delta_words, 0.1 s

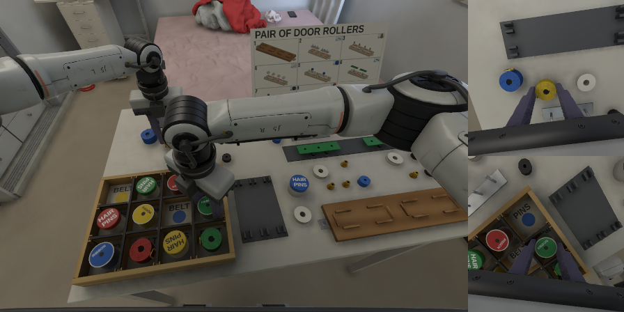R -62 456 210, 1 100 0, 81 0 -59, 47. L -197 477 445, -1 100 0, 99 1 17, 47. Base. Head 0 52. Camera 503, 0 79 62, 100 0 0

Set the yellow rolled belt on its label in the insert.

R right 0 tipaway 0 open 15 L right 0 close 7 B500500500
